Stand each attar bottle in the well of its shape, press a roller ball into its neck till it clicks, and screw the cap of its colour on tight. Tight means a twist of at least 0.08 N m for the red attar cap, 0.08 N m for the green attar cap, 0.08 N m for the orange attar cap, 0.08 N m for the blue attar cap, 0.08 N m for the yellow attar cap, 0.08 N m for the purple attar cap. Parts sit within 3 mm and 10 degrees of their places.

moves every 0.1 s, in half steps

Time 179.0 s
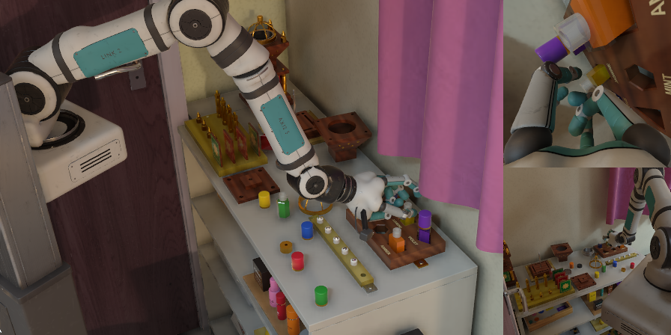C533 R562759598583552522467513594030t500474647i479507587m490486612r485521646l461487646e465636588

R496496501
hold
hold
R491496497498492499500
R482492492498484499500
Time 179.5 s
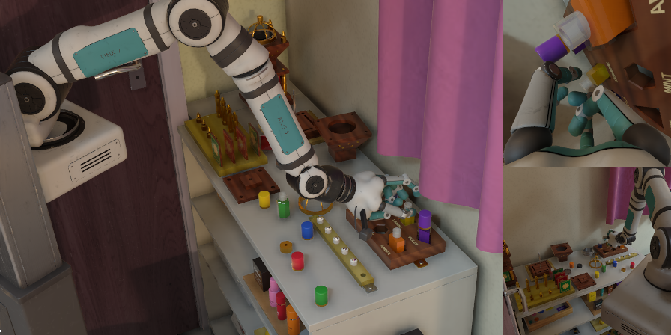C533 R562759598582552523465513593030t500474647i479507587m490486612r484522646l461487646e465635587

R466490480496470499500
R453490472494456498500
R444492466495448496500
R442494464495444496500
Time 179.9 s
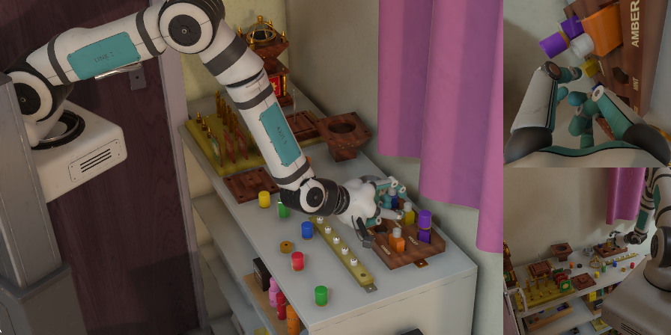C533 R553758593574552544441518579030t500474647i479507587m490486612r484522646l461487646e462634576

R441498461495442496500
R442502460495440496500
R440506459495440496500
R442508458495440496500
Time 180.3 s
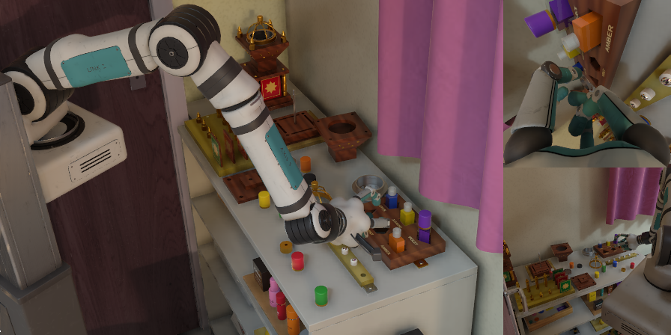C533 R540758586550552569414523546030t500474647i479507587m490486612r484522646l461487646e460638563

R446508459497442495500
R451508463497448495500
R463506473499462497500
R476502484498476499500
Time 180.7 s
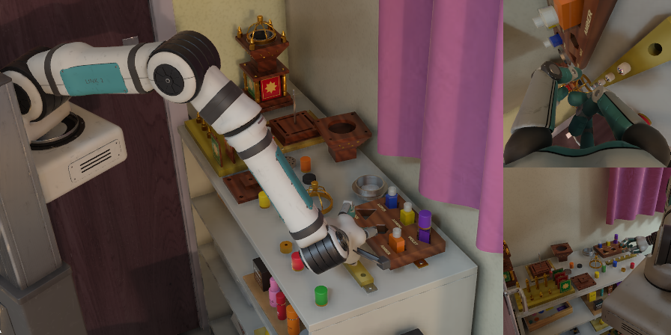C533 R529760578524553581404526512030t500474647i479507587m490486612r484522646l461487646e459646556

R487500494500488500500
R494498498500496500500
hold
hold
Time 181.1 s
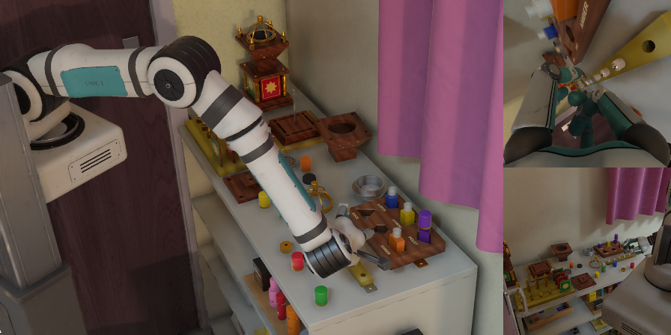C533 R528761577520553583404526506030t500474647i479507587m490486612r484522646l461487646e459648555

R500504500
R500510500
R499520502
R499528502
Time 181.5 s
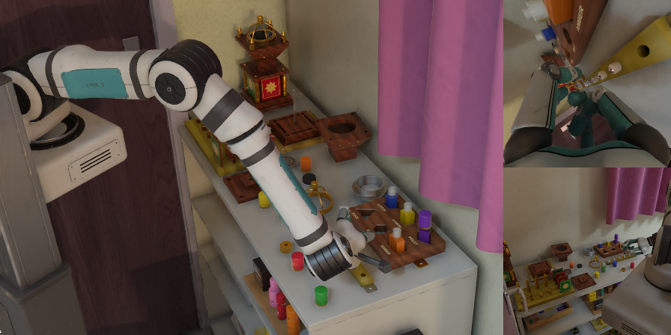C533 R528763577520553582404526506030t500474647i479507587m490486612r484522646l461487646e460650555

R498532499
R498530499
R497522501
R499512502
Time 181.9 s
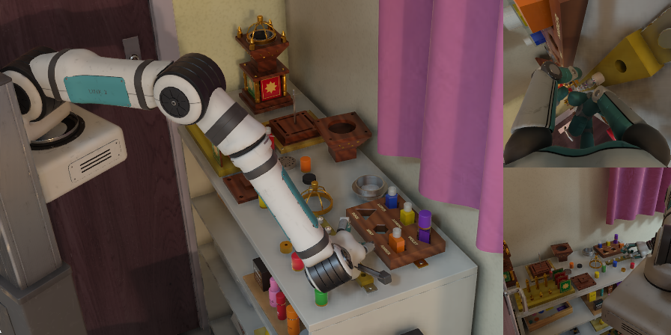C533 R528770577520553583404526506030t500474647i479507587m490486612r484522646l461487646e460656554

R500504500
hold
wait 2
R497498501t500505502r503496500
hold
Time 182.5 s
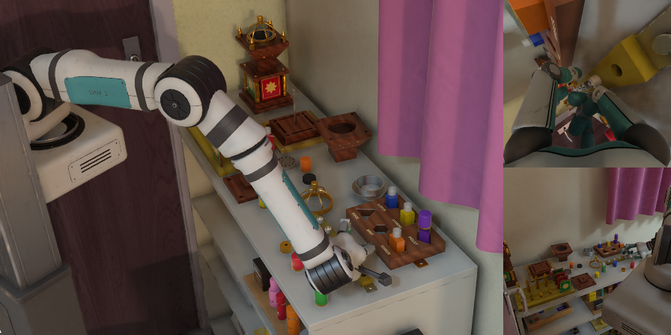C533 R528771577520553582404526507029t500475647i479507587m490486612r485521646l461487646e461657554

Rt500507501r503496500
Rt500509498r503496500
Rr503496500
Rr503496500
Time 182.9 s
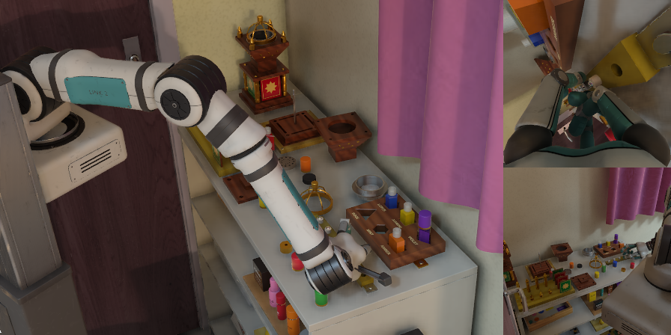C533 R528771577520553582404526507018t500485647i479507587m490486612r488516647l461487646e461656554

Rr503496500
Rr502497500
hold
hold
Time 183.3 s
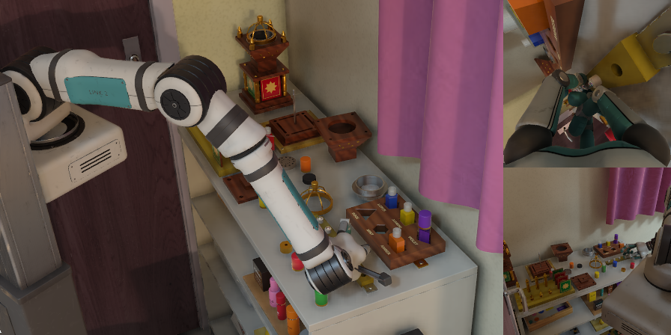C533 R528771577520553582404526507015t500486646i479507587m490486612r491513647l461487646e461656554

Rr502497499
Rt500501500
Rt500502499r503496498
Rt500503498r503496498
